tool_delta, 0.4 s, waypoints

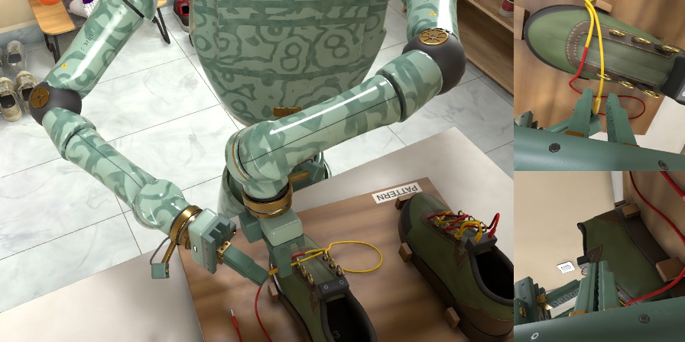R 7 739 433, 80 9 -59, -3 99 10, 2. L 41 726 448, 16 97 -20, 38 -25 -89, 18. Base. Camera 862, 0 75 66, 100 -1 0

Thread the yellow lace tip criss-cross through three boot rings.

R500500500500500500498 L500500504499499500482 B500500500
